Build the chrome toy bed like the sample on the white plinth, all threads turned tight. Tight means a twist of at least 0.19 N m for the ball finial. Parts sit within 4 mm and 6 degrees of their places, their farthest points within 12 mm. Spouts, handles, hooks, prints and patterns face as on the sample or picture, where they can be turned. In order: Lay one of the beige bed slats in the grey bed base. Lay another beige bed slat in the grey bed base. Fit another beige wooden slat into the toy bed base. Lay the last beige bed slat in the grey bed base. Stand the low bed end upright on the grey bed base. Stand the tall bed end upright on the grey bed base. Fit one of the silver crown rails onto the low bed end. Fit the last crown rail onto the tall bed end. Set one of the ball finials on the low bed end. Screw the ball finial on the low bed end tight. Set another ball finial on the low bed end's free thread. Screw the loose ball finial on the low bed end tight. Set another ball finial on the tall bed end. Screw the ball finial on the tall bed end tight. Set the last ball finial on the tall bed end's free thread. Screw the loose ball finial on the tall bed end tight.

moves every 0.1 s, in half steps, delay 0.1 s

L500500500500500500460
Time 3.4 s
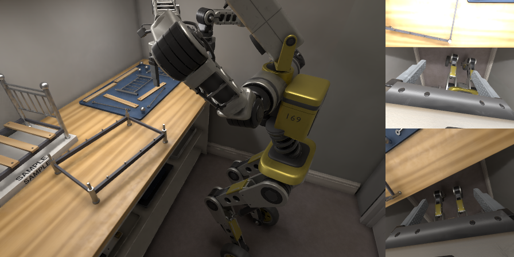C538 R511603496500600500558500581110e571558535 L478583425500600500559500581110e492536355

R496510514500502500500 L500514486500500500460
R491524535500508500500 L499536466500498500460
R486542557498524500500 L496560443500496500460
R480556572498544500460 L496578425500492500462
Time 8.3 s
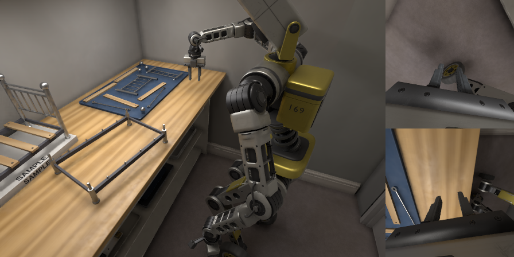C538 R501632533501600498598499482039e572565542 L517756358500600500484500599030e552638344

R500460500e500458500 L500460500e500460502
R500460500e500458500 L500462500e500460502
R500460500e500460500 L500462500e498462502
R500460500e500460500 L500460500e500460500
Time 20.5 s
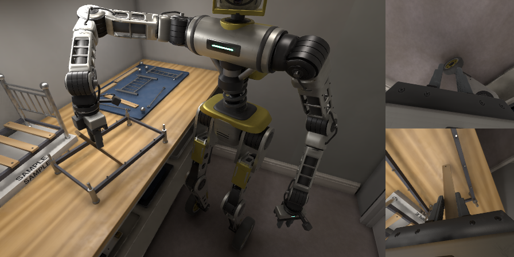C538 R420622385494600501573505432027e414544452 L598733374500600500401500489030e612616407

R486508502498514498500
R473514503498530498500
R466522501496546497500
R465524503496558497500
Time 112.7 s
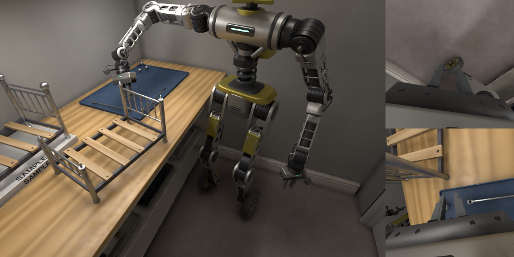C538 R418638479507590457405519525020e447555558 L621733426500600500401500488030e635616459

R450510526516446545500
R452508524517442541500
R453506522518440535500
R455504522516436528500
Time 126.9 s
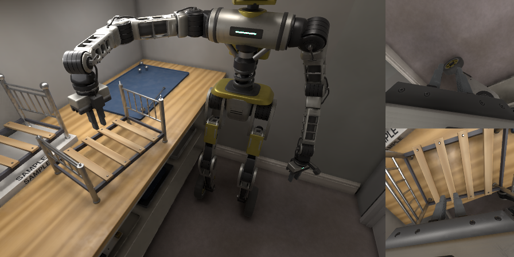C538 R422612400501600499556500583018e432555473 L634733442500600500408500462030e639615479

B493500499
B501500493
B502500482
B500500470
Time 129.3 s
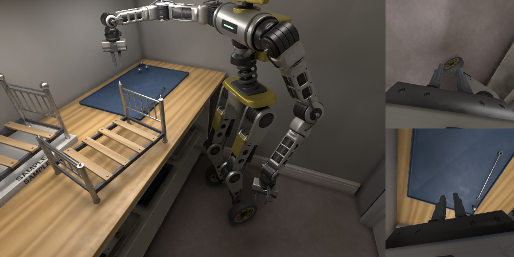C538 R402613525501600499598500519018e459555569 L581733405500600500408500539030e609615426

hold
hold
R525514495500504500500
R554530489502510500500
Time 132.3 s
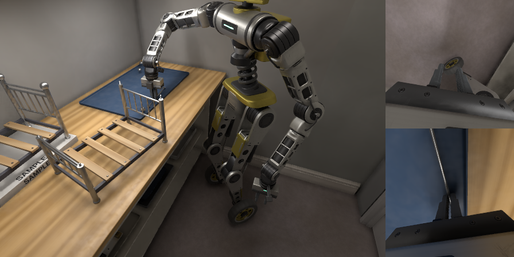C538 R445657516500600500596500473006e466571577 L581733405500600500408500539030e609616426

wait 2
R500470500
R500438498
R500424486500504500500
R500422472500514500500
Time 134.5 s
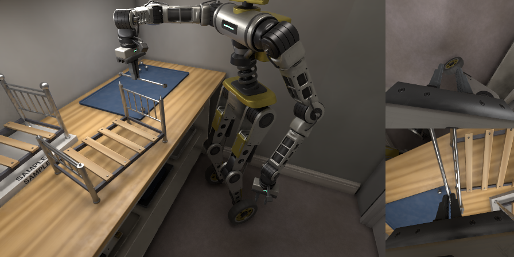C538 R440597452502600502447503415006e454551520 L581733405500600500408500539030e609616426

R494514485498502502500
hold
hold
hold
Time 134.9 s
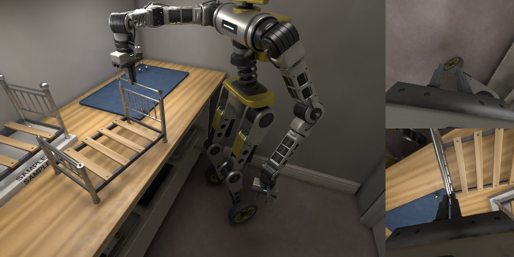C538 R439599449501600501445502417006e455552518 L581733405500600500408500539030e609616426

R500502502
R500504502
R500508502
R500508500
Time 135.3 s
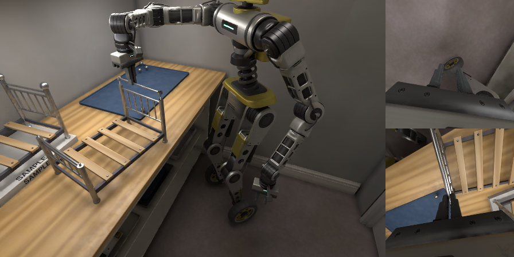C538 R439600449501600501445502416006e454552518 L581733405500600500408500539030e609616426

R500508500
R500510500
R500512500
R500512500
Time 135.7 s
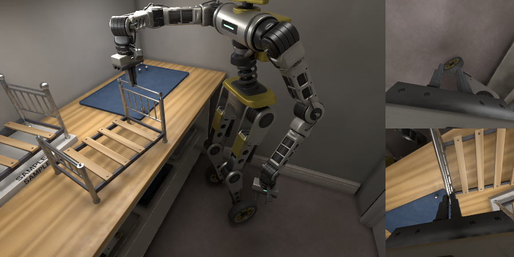C538 R439602449501600501445502416006e454553518 L581733405500600500408500539030e609616426

R500510500
R500510500
R500510500
R500510500
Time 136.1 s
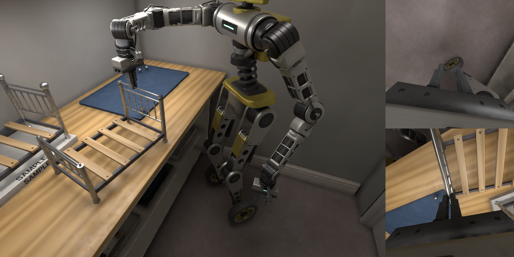C538 R439604449501600501445502416006e454554519 L581733405500600500408500539030e609616426

R500510500
R500510500
R500508500
hold
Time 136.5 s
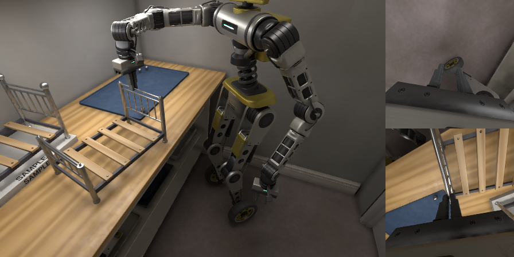C538 R439605449501600501445501416006e454555519 L581733405500600500408500539030e609616426

R500500500500500500500
hold
hold
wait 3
R500500500500500500512
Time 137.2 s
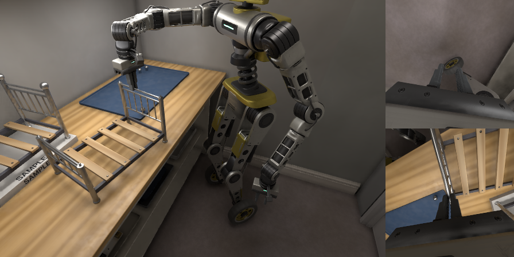C538 R439605449501600501445501416006e454555519 L581733405500600500408500539030e609616426

hold
hold
R499482508
R498458518500498500500
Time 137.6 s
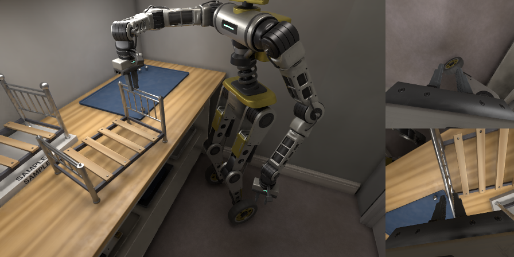C538 R439604450501600501445501416018e454554519 L581733405500600500408500539030e609616426

R493456554500494500500
R488470593500488500500
R482490619500478500500
R483502627500470500500
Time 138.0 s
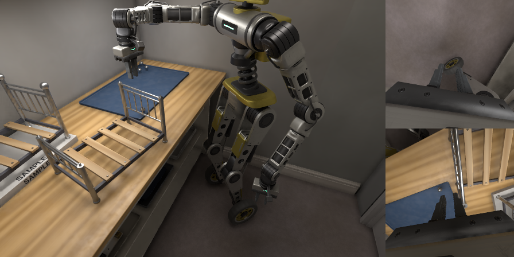C538 R436597467500600501453501411018e452552537 L581733405500600500408500539030e609616426

R483514627500466502500
R481520627500462502527
R481526627500460500500
R481530625500462502500
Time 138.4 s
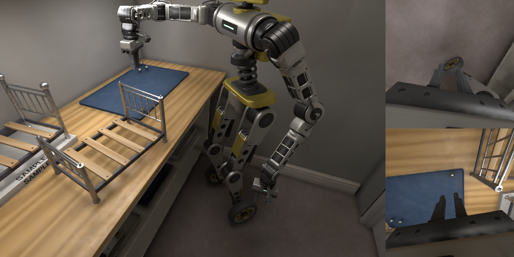C538 R433601495499600500480499402045e457555563 L581733405500600500408500539030e609616426

R482534623500462502500
R482536623500462502500
R480538622502462502500
R482538623502462500500
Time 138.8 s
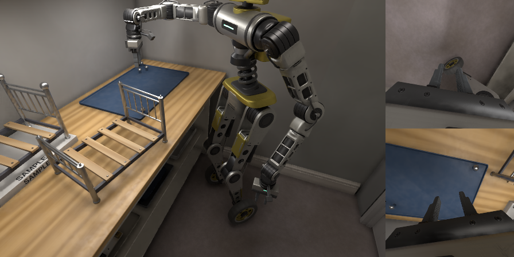C538 R429609523497600499508499400045e469557584 L581733405500600500408500539030e609616426

R482540623502462500500
R482540623502462500500
R484540623502462500500
R484540621502462500500
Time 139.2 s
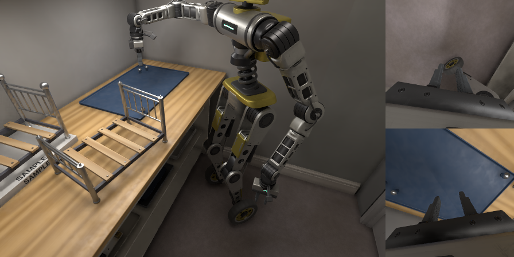C538 R425618550498600499536500407045e482557596 L581733405500600500408500539030e609616426

R484540621502462500500
R484540623502462500500
R484540623502462500500
R486540623502464500500
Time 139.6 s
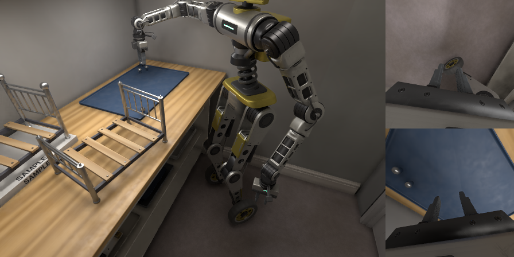C538 R422627576498600499561500420045e489556601 L581733405500600500408500539030e609616426

R486540623502464498500
R486538623502466498500
R486538619502472500500
R487536615502480500500
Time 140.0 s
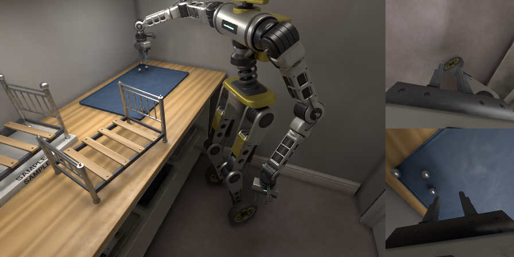C538 R419636603499600499578500437045e488558601 L581733405500600500408500539030e609616426

R488532589502488500500e467516477
R492530559502494500500
R494516529
R499508510
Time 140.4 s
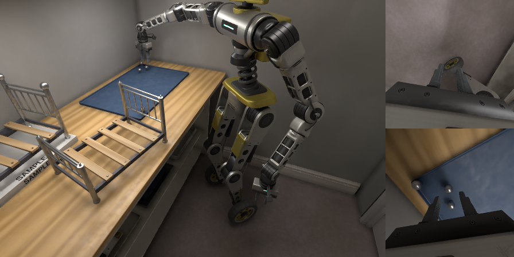C538 R417642618500600500581500442045e482562596 L581733405500600500408500539030e609616426

hold
hold
hold
hold
R500520500
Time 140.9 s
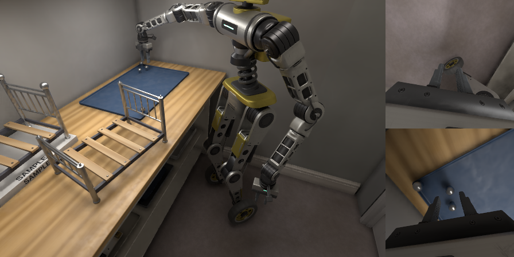C538 R417642618499600500581501442045e482562596 L581733405500600500408500539030e609616426

R500542500
R500550498
R500544500
R500532500
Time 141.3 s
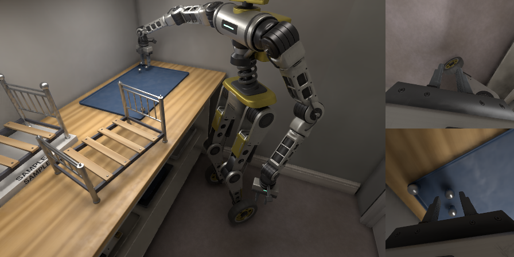C538 R417650618499600500581501441045e479567593 L581733405500600500408500539030e609616426

R500522500
hold
hold
R500500500500500498500
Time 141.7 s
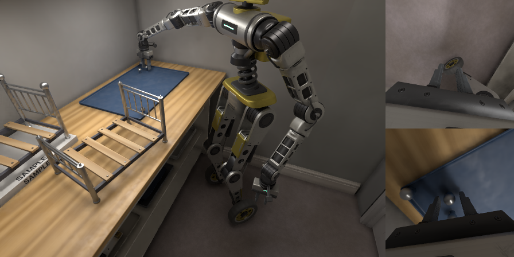C538 R417654618499600500581501442045e478569591 L581733405500600500408500539030e609616426

R500500500500500498460
R500500500500500500460
R500500500500500500472
hold
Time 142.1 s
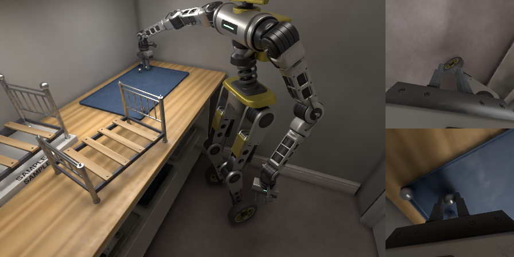C538 R417654618500600500581500442025e477569591 L581733405500600500408500539030e609616426

hold
hold
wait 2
R498476498
R497448492500496500500
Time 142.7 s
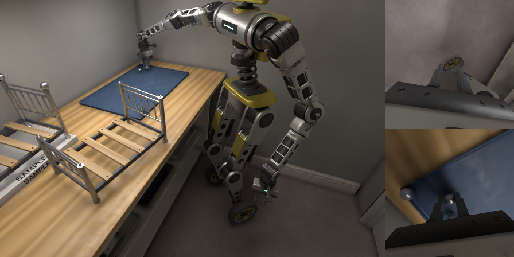C538 R417654618500600500581500442025e478568591 L581733405500600500408500539030e609616426

R496426473502480500500
R494416455504462501500
R496416443504446499500
R500420439504436499500
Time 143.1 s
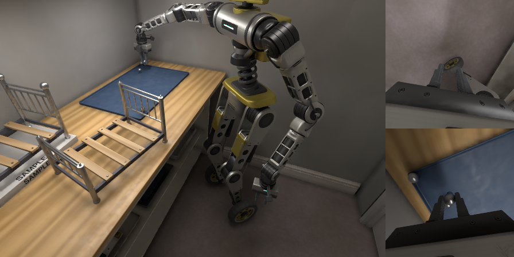C538 R416637611499600503591502459025e485559598 L581733405500600500408500539030e609616426

R503426436504432497500
R503428434504430497500
R501432430504430497500
R502434426503430494500
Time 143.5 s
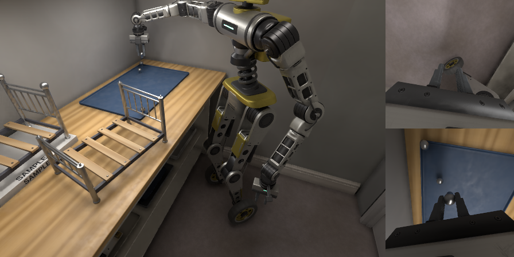C538 R416621597499600506599501511025e488555601 L581733405500600500408500539030e609616426

R498438423501432494500
R490444422499432494500
R478450420497430494500
R466454421497430496500
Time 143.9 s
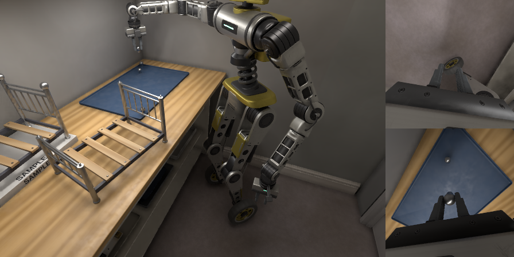C538 R415607580499600506580497559025e483555597 L581733405500600500408500539030e609616426

R451466429495432495500e442490452
R438478439495436495500e437490443
R439490458496448497500e447496444
R453496474498462500500e462500455
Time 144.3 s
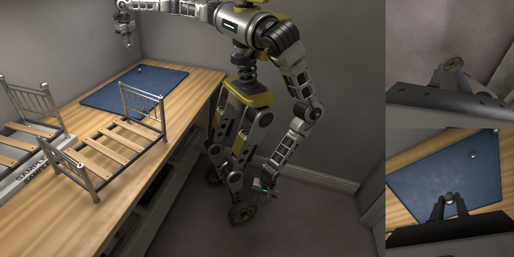C538 R403601565501600502542498591025e470553586 L581734405500600500408500539030e609616426

R473498488498480502500e481498475
Re495500493
hold
hold
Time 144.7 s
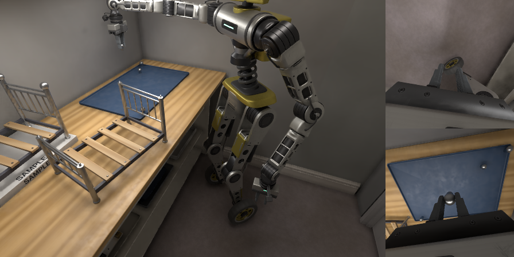C538 R398601563500600501530499595025e467553582 L581733405500600500408500539030e609615426

hold
B500500506
B500500516
B500500528
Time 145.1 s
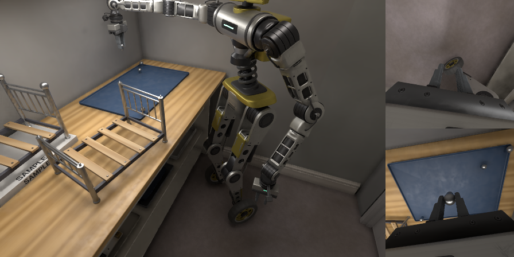C538 R398601561500600501529499596025e466553581 L582733405500600500407500537030e610615427

R499500496 L502500500 B500500539
B500500548
B500500557
B500500564
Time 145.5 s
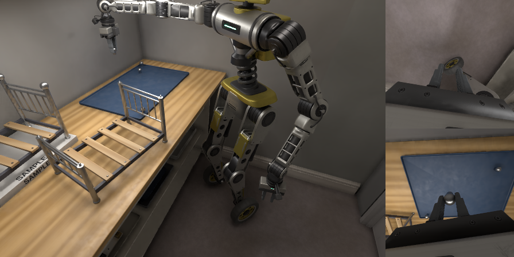C538 R390601540500600501517499599025e454553566 L593733409500600500403500525030e619615435

R500500498 B500500570
B500500574
R500500498500498500500 B500500577
B500500577
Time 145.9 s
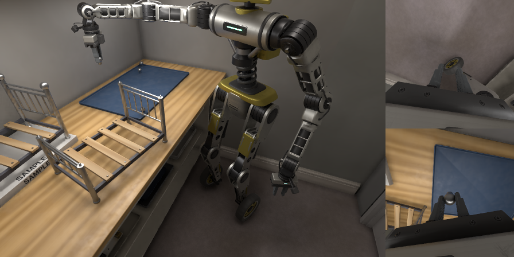C538 R383601501500600501495499600025e439553540 L610733418500600500400500504030e630615450

B500500576
B500500573
B500500569
B500500563
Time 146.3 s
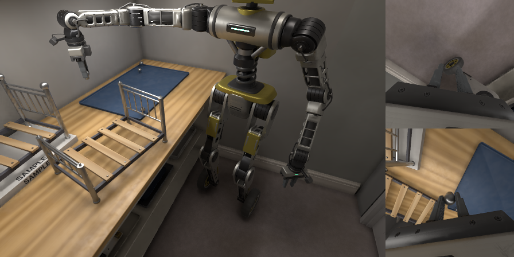C538 R385601461499600501471499596025e431553512 L625733431500600500402500481030e637615467

R500498502 B500500555
B500500546
B500500536
R500500502 B500500525
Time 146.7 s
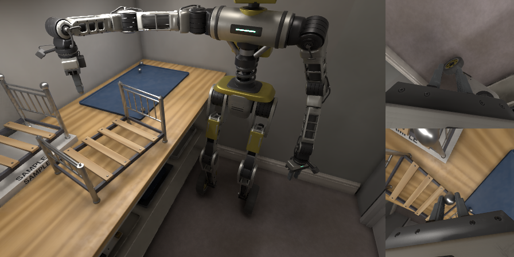C538 R392601434499600501457499590025e429553493 L634733443500600500406500465030e640615478

B500500513
R497500504500502500500 B503500504
B513500500
L498500498 B529500500
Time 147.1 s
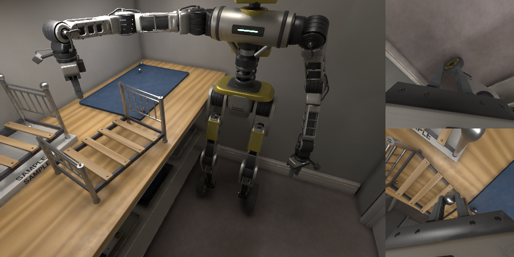C538 R394600428499600501454499589025e428553489 L635733445500600500407500462030e639615478

B543500500
B552500500
B555500500
B553500500
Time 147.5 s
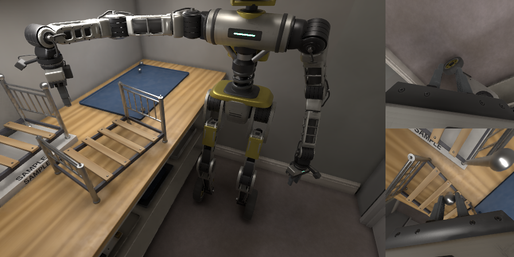C538 R386601410499600501454499589025e420553469 L627733426500600500407500462030e631615459

B545500500
B533500500
L502500502 B517500500
hold
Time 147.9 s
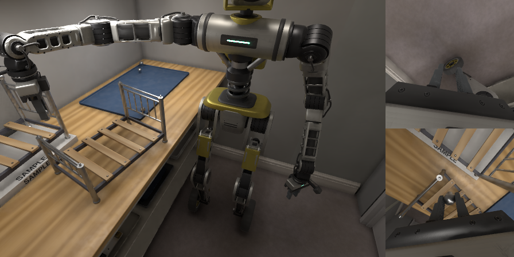C538 R379601392499600501454498589025e414553455 L620733410500600500407500462030e625615444

hold
hold
hold
hold
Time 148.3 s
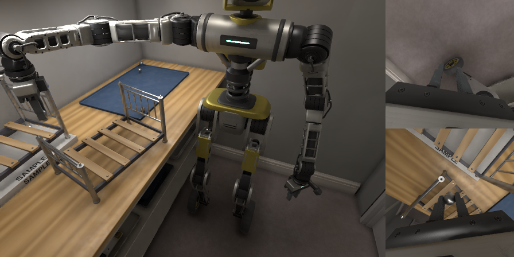C538 R380600393499600501454499589025e415553456 L621733410500600500407500462030e625615445

hold
R485500478498494498500
R469504458496490497500
R471516460498490500500
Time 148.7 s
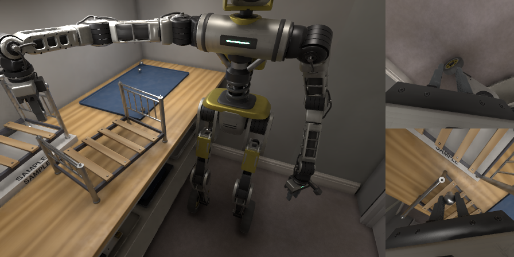C538 R377601390501600500452500587025e416553448 L621733410500600500407500462030e625615445

R481524477500490502500
R491518493
hold
hold
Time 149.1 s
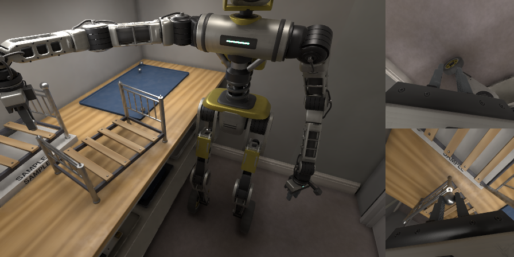C538 R374604386500600500447500585025e417554443 L621733410500600500407500462030e625615445

hold
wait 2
R500504500
R500508500
R500510500
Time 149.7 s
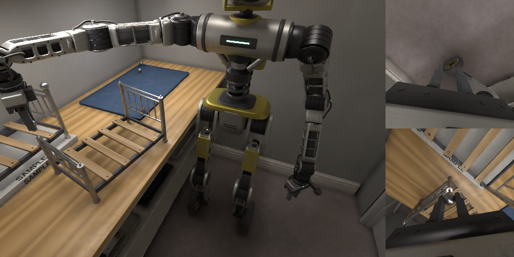C538 R374605386500600500447500585025e417554443 L621733410500600500407500462030e625615445

R502508498
R502508498
R500508500
R500510500
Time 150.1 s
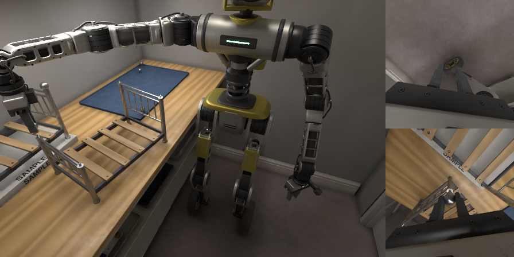C538 R374607385500600500447500585025e417555443 L621733410500600500407500462030e625615445

R500510500
R500510500
R500508500
R500508500
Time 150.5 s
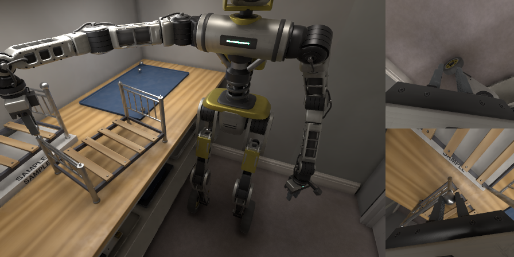C538 R374609386500600500447500585025e417556443 L621733410500600500407500462030e625615445

R500508500
R500508500
R500508500
R500508500
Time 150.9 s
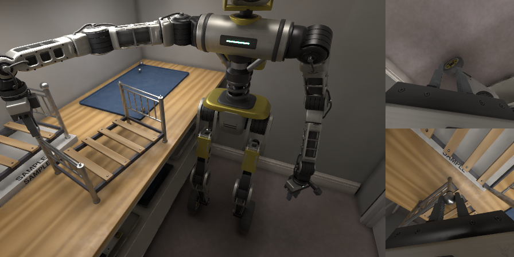C538 R374611386500600500447500585025e417557443 L621733410500600500407500462030e625615445

R500506500
R500506500
hold
hold
R500508500502546500500
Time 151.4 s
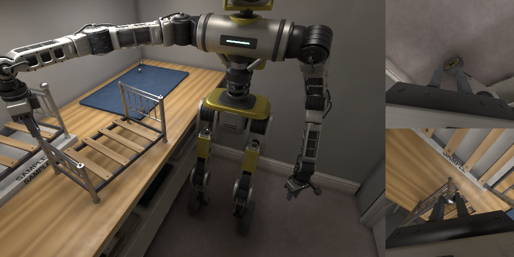C538 R374611385500600499447501585025e417557443 L621733410500600500407500462030e625615445

R500508500502592500500
R500508500502608500500
R500508500502606498500
R500508502500582498500
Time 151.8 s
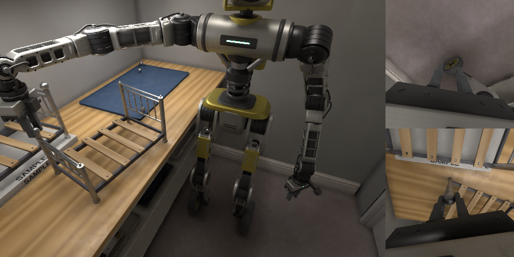C538 R374611385500600500517500598025e417557443 L621733410500600500407500462030e625615445

R502508502500554500500
R500508502500540498500
R500508500500538498500
R500508500502538498500
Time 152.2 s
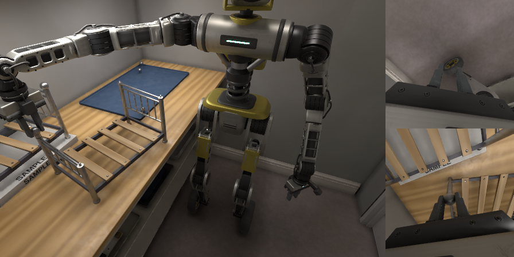C538 R374611385499600500550501587025e417557443 L621733410500600500407500462030e625615445

R500508500500542498500
R500508502500568498500
R500508502500596498500
R500508500500608498500
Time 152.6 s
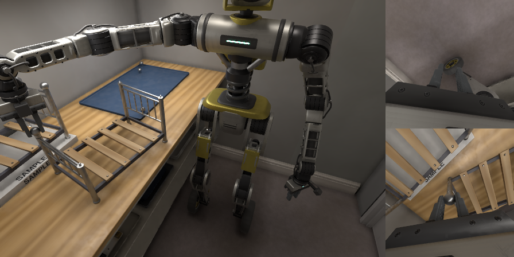C538 R374611385500600500586500552025e417557443 L621733410500600500407500462030e625615445

R502508500500610498500
R502508500498612500500
R500508500498612498500
R500508500498612498500
